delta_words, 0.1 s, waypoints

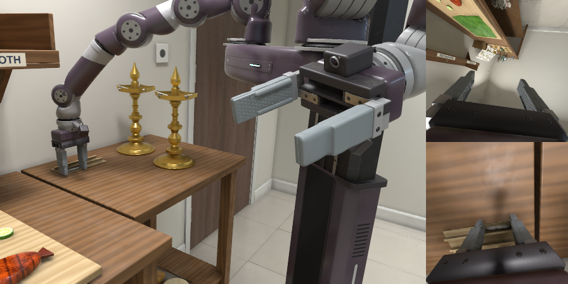R -409 384 979, 3 100 -2, -54 0 -84, 57. L 60 72 317, -86 31 -41, 47 13 -88, 94. Base. Camera 403, 1 28 96, 100 -5 0

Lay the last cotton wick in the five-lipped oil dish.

R down 1 tipnear 1 tipleft 1 L up 1 tipaway 0 B500500500
